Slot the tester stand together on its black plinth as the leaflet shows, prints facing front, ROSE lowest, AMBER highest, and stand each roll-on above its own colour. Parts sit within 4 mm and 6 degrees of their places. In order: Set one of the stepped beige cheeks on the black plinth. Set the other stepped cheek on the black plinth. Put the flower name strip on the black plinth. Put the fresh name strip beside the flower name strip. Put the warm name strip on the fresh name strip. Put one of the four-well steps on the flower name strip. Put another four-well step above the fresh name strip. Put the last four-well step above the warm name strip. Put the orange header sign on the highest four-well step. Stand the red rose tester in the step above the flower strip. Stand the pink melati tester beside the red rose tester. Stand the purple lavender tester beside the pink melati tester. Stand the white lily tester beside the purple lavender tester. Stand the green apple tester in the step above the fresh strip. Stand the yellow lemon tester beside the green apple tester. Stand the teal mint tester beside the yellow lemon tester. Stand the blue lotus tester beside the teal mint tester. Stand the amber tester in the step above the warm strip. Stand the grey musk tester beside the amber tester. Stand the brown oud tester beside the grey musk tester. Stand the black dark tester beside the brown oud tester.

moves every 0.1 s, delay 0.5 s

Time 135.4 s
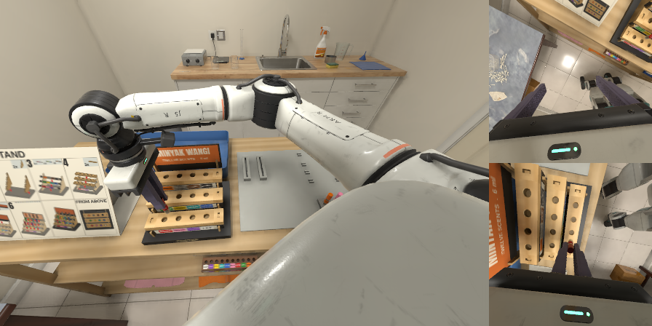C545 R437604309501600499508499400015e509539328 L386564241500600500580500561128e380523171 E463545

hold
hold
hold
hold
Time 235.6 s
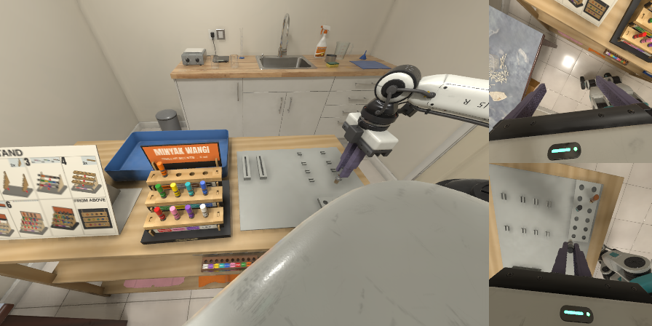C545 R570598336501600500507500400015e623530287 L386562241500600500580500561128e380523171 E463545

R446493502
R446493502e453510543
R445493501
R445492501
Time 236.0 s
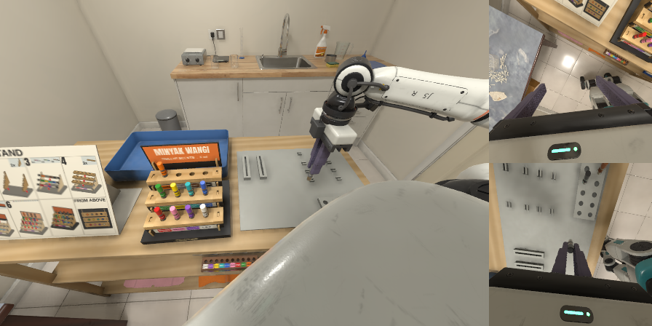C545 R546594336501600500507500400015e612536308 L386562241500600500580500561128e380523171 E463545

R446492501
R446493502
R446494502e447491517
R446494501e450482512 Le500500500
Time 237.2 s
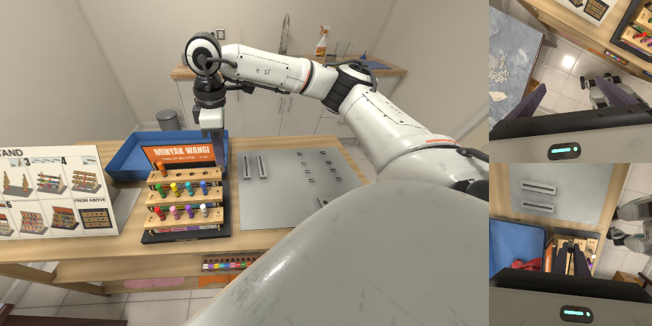C545 R475587338501600499508499400015e544536339 L386563241500600500580500561128e380523171 E463545

R479509502
R491515502
R498512501
R500505500
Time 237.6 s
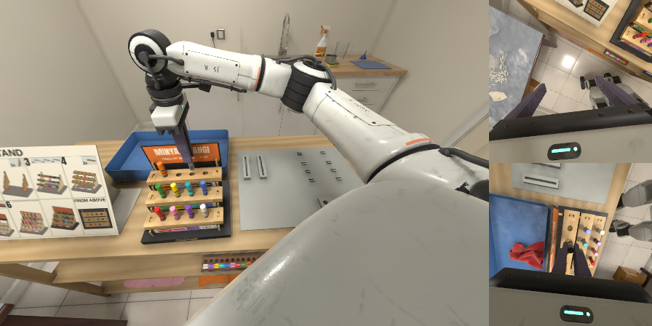C545 R452585338501600499508499400015e522532334 L386562241500600500580500561128e380523171 E463545

R500501500
hold
hold
hold
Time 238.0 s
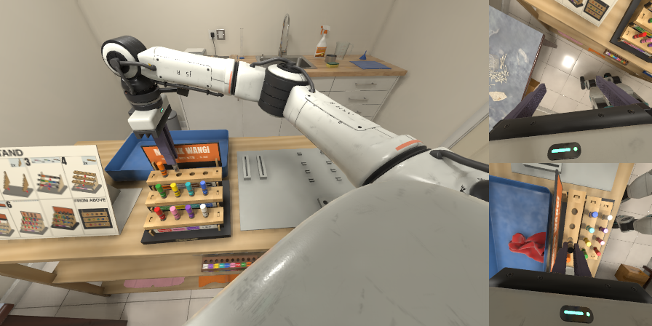C545 R444590339500600500508500400015e517534332 L386562241500600500580500561128e380523171 E463545

hold
R500501500
R501503500
R501505500
R500505500
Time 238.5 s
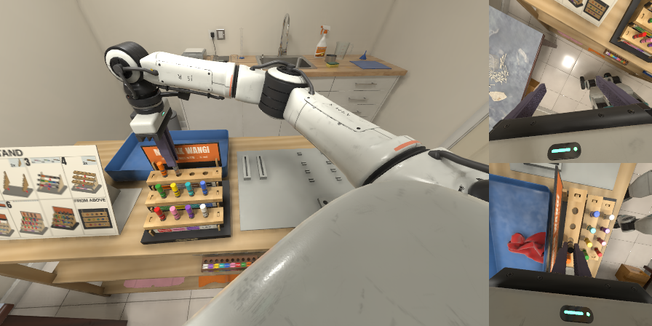C545 R444590339500600500508500400015e518534332 L386562241500600500580500561128e380523171 E463545

R500505500
R500505500
R500506500
R500506500
R500505500
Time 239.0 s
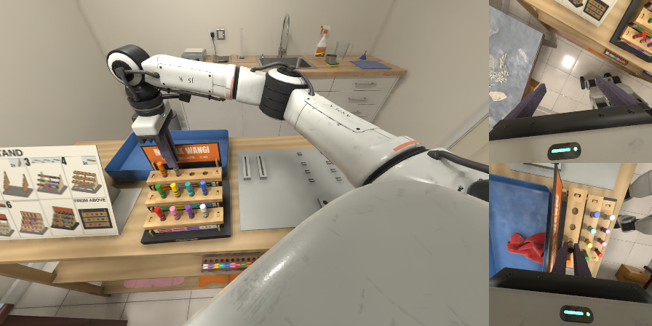C545 R444592339500600500508500400015e518535332 L386562241500600500580500561128e380523171 E463545

R500505500
R500504500
hold
hold
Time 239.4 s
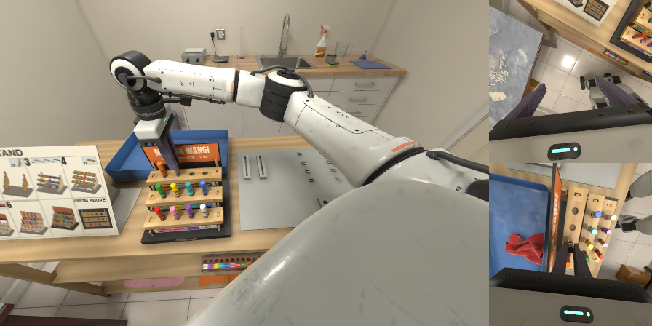C545 R444594338500600500508500400015e518537332 L386562241500600500580500561128e380523171 E463545

R500502501500500500510
hold
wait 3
R500500500
R500494499
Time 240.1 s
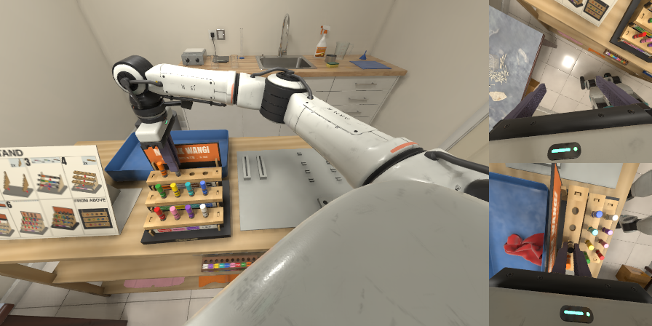C545 R444596339500600500509500400015e518537333 L386562241500600500580500561128e380523171 E463545

R500485500
R502478500
R505475499
R515480497
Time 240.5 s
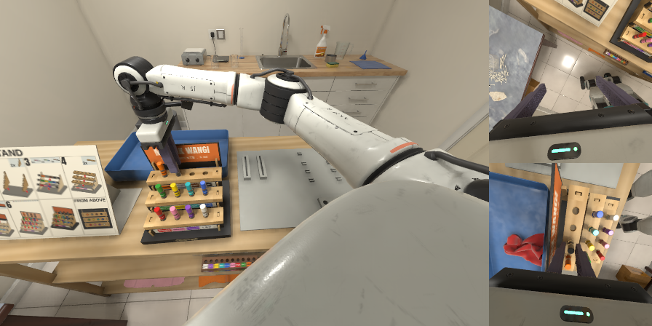C545 R444596339500600500508500400025e518537332 L386562241500600500580500561128e380523171 E463545

R528493496
R540504494
R547509492
R551510492499500499503
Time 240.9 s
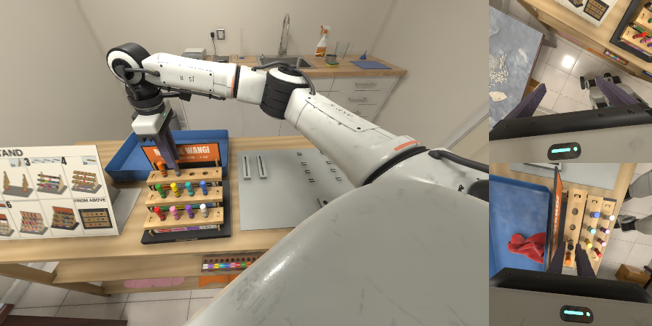C545 R445588338500600500508500400025e519533333 L386562241500600500580500561128e380523171 E463545

R552511492
R552510492
R553510492
R553510493
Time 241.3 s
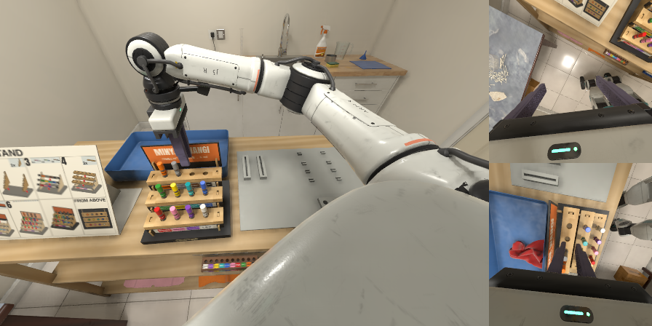C545 R461587336499600501508501400025e535535338 L386562241500600500580500561128e380523171 E463545

R552510493
R552510493
R553509493
R553509494
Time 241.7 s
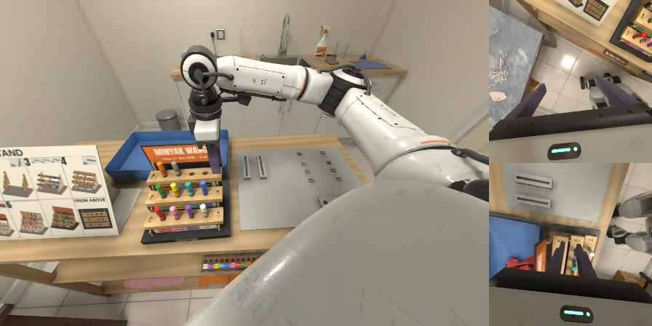C545 R483592333499600501508501400028e557538339 L386562241500600500580500561128e380523171 E463545

R552509494
R552510494
R552510495500501499500
R552509495
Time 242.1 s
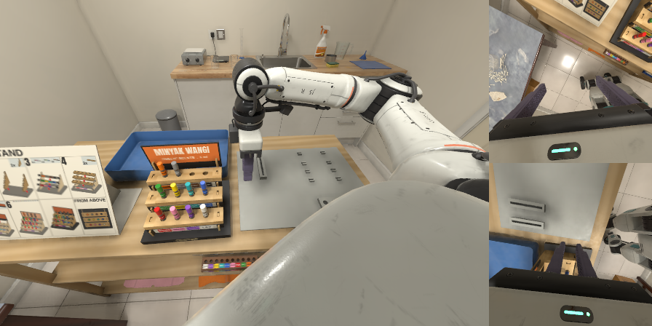C545 R506596330499600500508500400028e581540333 L386562241500600500580500561128e380523171 E463545

R552509495
R552509496e537492447
R553509496e530492444
R552509496e525492443
